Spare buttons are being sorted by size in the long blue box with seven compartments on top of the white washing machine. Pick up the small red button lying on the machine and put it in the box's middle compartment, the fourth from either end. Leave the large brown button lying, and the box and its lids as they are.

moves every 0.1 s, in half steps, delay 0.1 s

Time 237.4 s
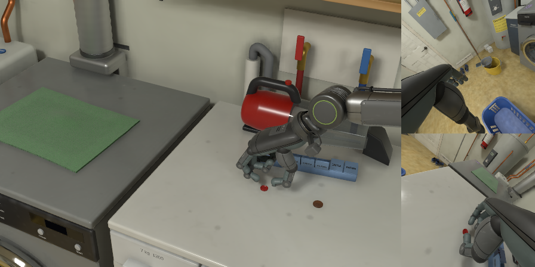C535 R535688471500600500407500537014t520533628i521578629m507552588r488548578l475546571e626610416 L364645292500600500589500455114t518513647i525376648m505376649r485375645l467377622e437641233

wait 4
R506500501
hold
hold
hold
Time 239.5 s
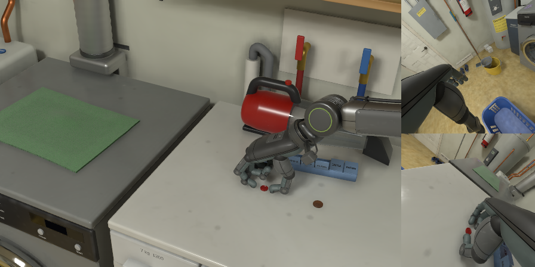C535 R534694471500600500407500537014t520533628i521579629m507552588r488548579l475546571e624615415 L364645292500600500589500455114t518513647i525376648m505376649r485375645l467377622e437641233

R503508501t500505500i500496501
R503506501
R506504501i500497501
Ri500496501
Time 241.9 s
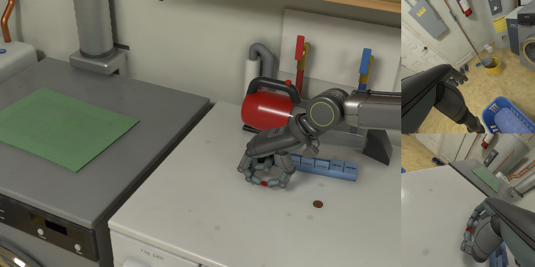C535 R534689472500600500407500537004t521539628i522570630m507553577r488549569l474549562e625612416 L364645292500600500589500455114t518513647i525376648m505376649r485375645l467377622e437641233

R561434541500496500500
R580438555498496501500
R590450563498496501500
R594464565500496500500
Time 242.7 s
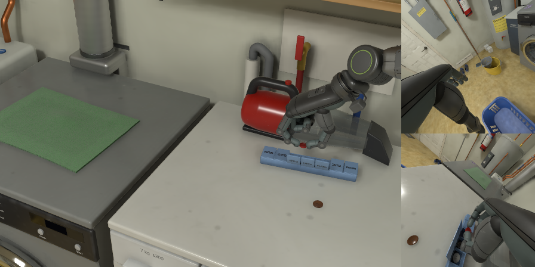C535 R557675488500600500405500532004t521539628i522570630m507553577r488549568l474549562e632588422 L364645292500600500589500455114t518513647i525376648m505376649r485375645l467377622e437641233

R526506517500498500500
hold
hold
hold
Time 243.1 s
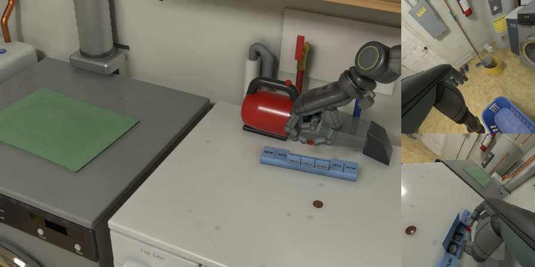C535 R561676491500600500405500531004t521539628i522570630m507553577r488549568l474549562e631588422 L364645292500600500589500455114t518513647i525376648m505376649r485375645l467377622e437641233

hold
R506522498
R506542498
R506558498
R504560499
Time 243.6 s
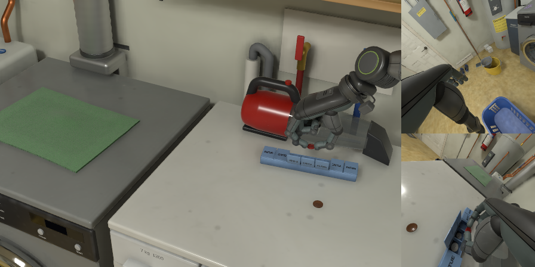C535 R562680490500600500405500531004t521539628i522570630m507553577r488549568l474549562e631591422 L364645292500600500589500455114t518513647i525376648m505376649r485375645l467377622e437641233

R504550499
R503538498
hold
hold
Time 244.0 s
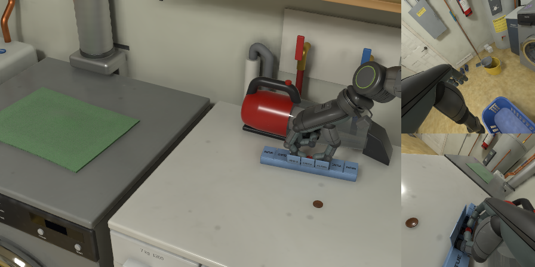C535 R562687490500600500405500531004t521539628i522570630m507553577r488549568l474549562e629599420 L364645293500600500589500455114t518513647i525376648m505376649r485375645l467377622e437641233

R503502501
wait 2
Rt500502499i500498499
Rt500499500i500499500
Ri500501500
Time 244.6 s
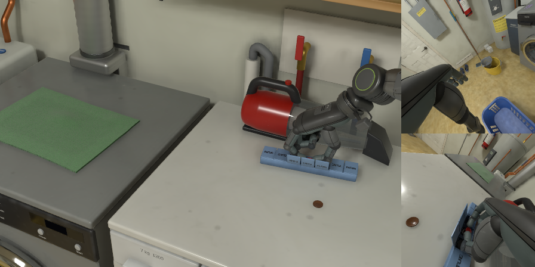C535 R562688490500600500405500531004t521539628i522570630m507553577r488549568l474549562e628601420 L364645292500600500589500455114t518513647i525376648m505376649r485375645l467377622e437641233

Rt500499500
Rt500498500i500504500m500500502r500500502l500499501
Rt500495500i499507500m500499506r500498503l500500503
Rt500496500m500500507r501497504l500499504
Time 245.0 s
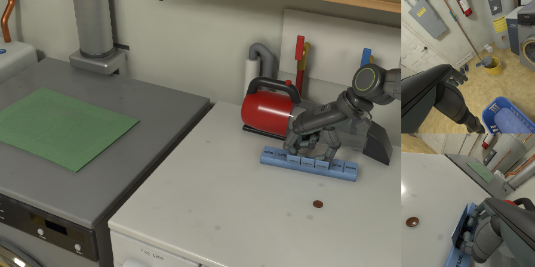C535 R562688490500600500405500531007t520537628i522572630m507553578r488549570l474548563e628601420 L364645292500600500589500455114t518513647i525376648m505376649r485375645l467377622e437641233

Rt500498500m500500507r500499506l500500504
Rm500500505l500500503
Rr500501504
R503496501m500500502l501500502
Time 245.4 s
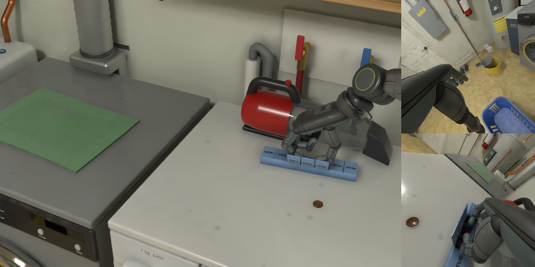C535 R562688490500600500405500531012t520534628i521577630m507552587r488547576l474548568e628600420 L364645292500600500589500455114t518513647i525376648m505376649r485375645l467377622e437641233

R503484501r500500502
R503466501t500497500i499503500
R502446499l500499501
R497434481
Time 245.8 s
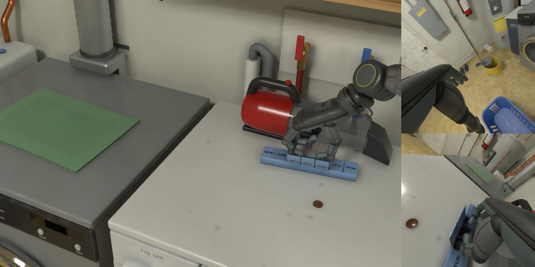C535 R562685490500600500405500531015t520533628i521579630m507552588r488548578l474548570e629598420 L364645292500600500589500455114t518513647i525376648m505376649r485375645l467377622e437641233

R487430451t499495500i499505499
R476438417t500497500i500503500l501499501
R468452391500500500500t499495500i499505500
R466466384t499493502i499507502 L503498501
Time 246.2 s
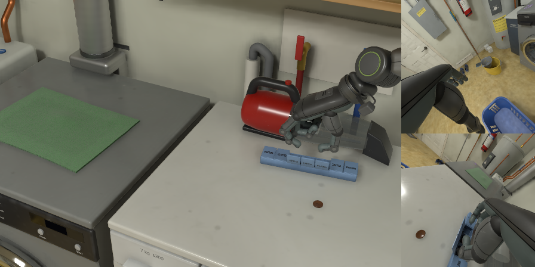C535 R559674482500600501405500531021t520529628i520583630m507552588r488547578l475547571e635583421 L364645293500600500589500455114t518513647i525376648m505376649r485375645l467377622e437641233

R468476391t498491507i498509506
R476484420t496494507
R488492453t497497504
Rt498499501
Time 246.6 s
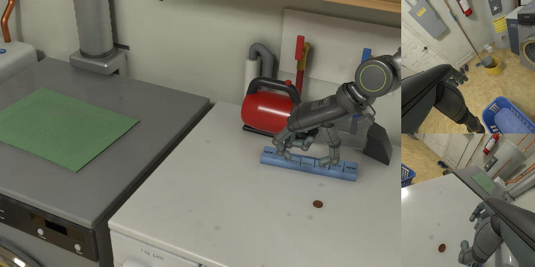C535 R553670465501600501405500531035t517520635i518593635m507552588r488547578l475546571e638569421 L364645292500600500589500455114t518513647i525376648m505376649r485375645l467377622e437641233

hold
Rt501500500
Rt502500499
hold
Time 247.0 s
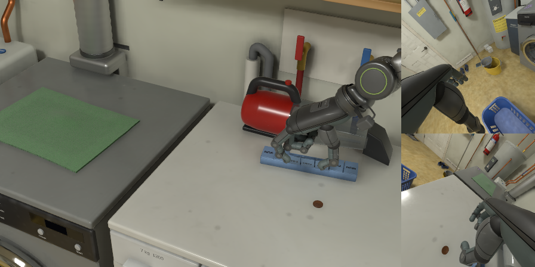C535 R553670464500600500405500531035t517519635i518593636m507552588r488547578l475546571e638568421 L364645293500600500589500455114t518513647i525376648m505376649r485375645l467377622e437641233

hold
hold
R507500503
hold
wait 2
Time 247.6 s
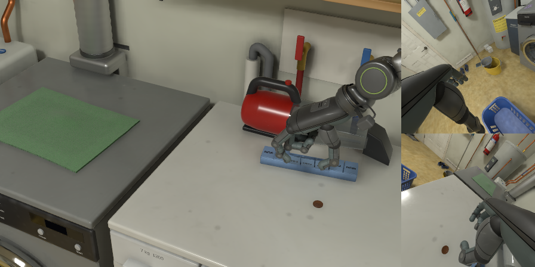C535 R553670464500600500405500531035t518519634i518593636m507552588r488547578l475546571e638568421 L364645293500600500589500455114t518513647i525376648m505376649r485375645l467377622e437641233

hold
hold
hold
hold
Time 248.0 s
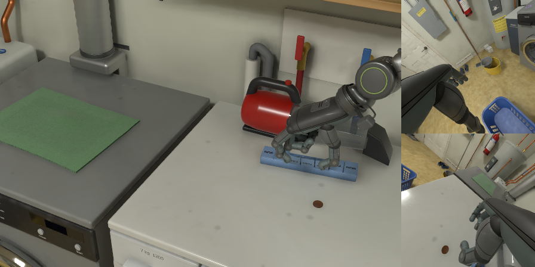C535 R553670464500600500405500531035t518519634i518593636m507552588r488547578l475546571e638568421 L364645293500600500589500455114t518513647i525376648m505376649r485375645l467377622e437641233

hold
hold
hold
hold
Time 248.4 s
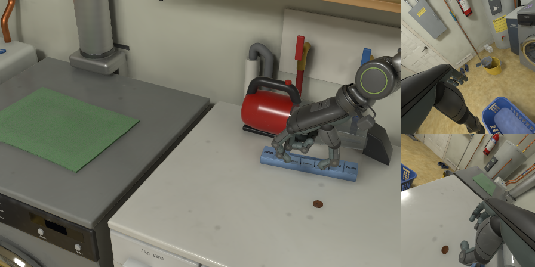C535 R553670464500600500405500531035t518519634i518593636m507552588r488547578l475546571e638568421 L364645293500600500589500455114t518513647i525376648m505376649r485375645l467377622e437641233

done
